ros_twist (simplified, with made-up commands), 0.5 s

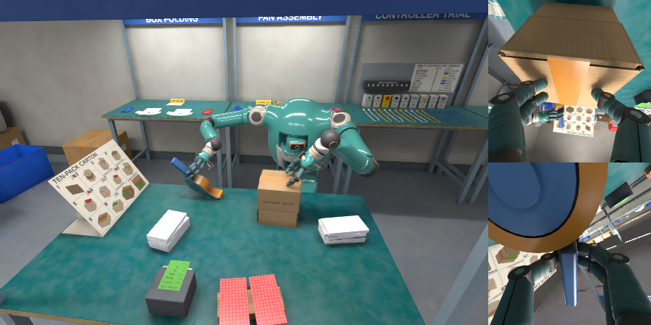R 615 -392 146, 94 -12 -31, 26 85 45, 16, tips 0 -18 145, 12 16 146, -12 15 146. L 556 87 206, 6 -59 -81, 97 22 -8, 66, tips 0 42 145, 12 -41 147, -12 -41 147. Base. Camera 1481 287 765, -81 -36 -46, -40 92 -1

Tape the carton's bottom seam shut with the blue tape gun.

right_twist: {linear: {x: -0.079, y: 0.024, z: 0.115}, angular: {x: -0.19, y: -0.93, z: 0.40}}
right_gripper: {position: 0.001}
right_thumb: {thumb_x: 0.000, thumb_y: 0.000, thumb_z: 0.000}
right_index: {index_x: 0.000, index_y: 0.000, index_z: 0.000}
right_middle: {middle_x: 0.000, middle_y: 0.000, middle_z: 0.000}
left_twist: {linear: {x: 0.000, y: 0.000, z: 0.000}, angular: {x: 0.00, y: 0.00, z: 0.00}}
left_gripper: {position: 0.064}
left_thumb: {thumb_x: 0.000, thumb_y: 0.001, thumb_z: 0.002}
left_index: {index_x: 0.000, index_y: 0.000, index_z: 0.000}
left_middle: {middle_x: 0.000, middle_y: 0.000, middle_z: 0.000}
cmd_vel: {linear: {x: 0.000, y: 0.000}, angular: {z: 0.000}}
